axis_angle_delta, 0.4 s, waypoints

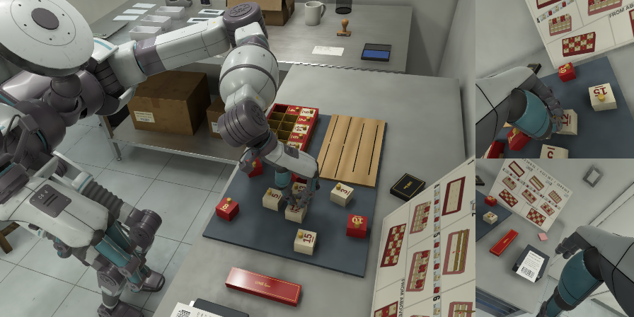R 591 -416 283, -1 0 -100, 100 0 -1, 119, tips 21 -14 152, 30 130 154, 6 130 155. L 793 -6 64, -1 -1 -100, -92 -38 1, 1, tips 22 -47 153, 33 -68 154, 9 -69 154. Base. Camera 957 -644 765, -33 69 -65, 93 36 -9

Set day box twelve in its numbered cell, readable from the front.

right position: 0.0 0.0 0.0; thumb: 0.0 0.0 0.0
left position: -0.5 1.7 4.8; rotation: -0.01 -0.01 -1.00 4.0; gripper: 0.0; thumb: 0.0 -0.4 -0.1; index: 0.0 0.2 -0.1; middle: 0.1 0.3 -0.2
base: 0.0 0.0 0.0
